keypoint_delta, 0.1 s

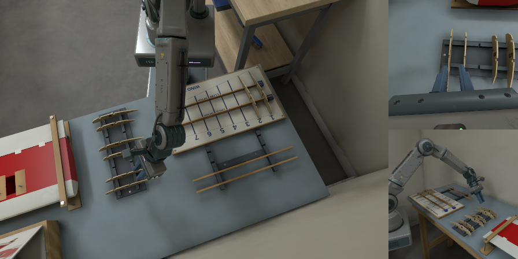R -187 765 159, -52 82 -26, -46 -1 89, 20. Base. Camera 853, -1 93 37, 100 1 0

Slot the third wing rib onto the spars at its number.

R472515468488498512496498515 B500500500
